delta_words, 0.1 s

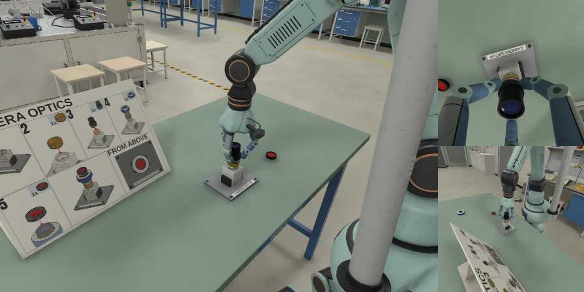R 66 446 652, 0 100 1, -100 0 -3, 34, tips 0 -24 146, 22 11 146, -22 15 147. Base. Camera 551, 3 54 84, 100 -5 0

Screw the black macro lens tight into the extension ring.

R away 1 cw 28 close 15t500510497i485494494m513490494 B500500500
